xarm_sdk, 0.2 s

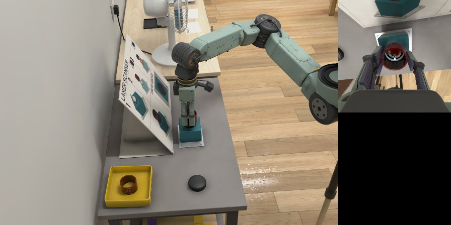R 685 30 102, 0 0 -100, 15 -99 0, 53. Base. Camera 438 976 954, 24 -72 -65, -96 -26 -7
arm.set_servo_cartesian([684.6, 30.0, 102.3, -179.9, 0.0, 8.8])
arm.set_gripper_position(372)
base.move(0.0, 0.0, 0.0)

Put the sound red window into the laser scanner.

arm.set_servo_cartesian([684.3, 29.1, 98.1, -179.9, 0.0, 8.8])
arm.set_gripper_position(336)
